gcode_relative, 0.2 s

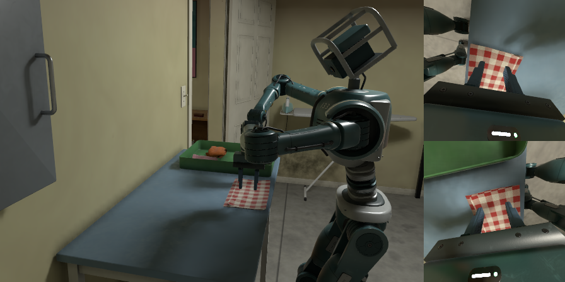R 376 -132 83, -1 1 -100, -100 -5 0, 48. L 365 122 84, 1 0 -100, 100 4 1, 42. Base. Camera 209 1343 561, 23 -94 -25, -97 -24 2

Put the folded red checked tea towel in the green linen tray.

T1 G91 G1 X21.9 Y0.2 Z-10.0 A-0.6 B1.7 C-0.5 S50.7
T2 G91 G1 X22.3 Y1.0 Z-10.0 A0.0 B2.1 C-0.5 S42.1
